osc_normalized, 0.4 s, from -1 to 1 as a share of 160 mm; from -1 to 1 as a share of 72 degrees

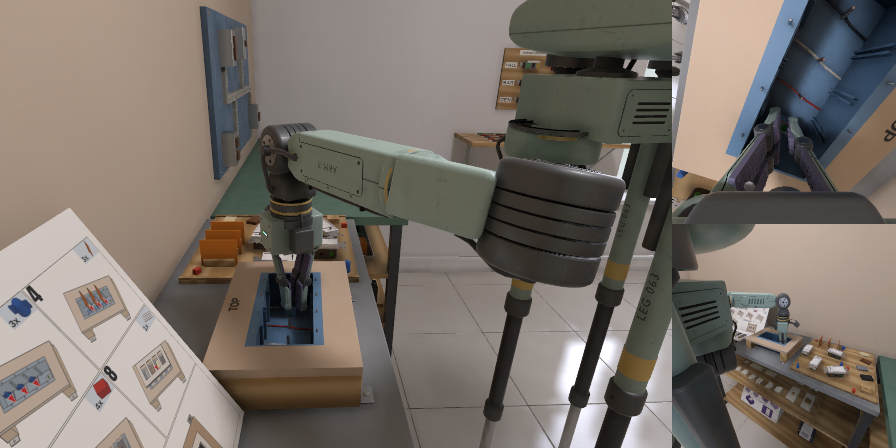R 620 -47 37, 1 0 -100, 96 27 1, 8. Base. Camera 700 553 405, -23 -90 -37, -97 23 2

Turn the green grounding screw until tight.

[0.027, -0.008, 0.000, 0.002, 0.003, -0.642, 1.00, 0.000, 0.000, 0.000]
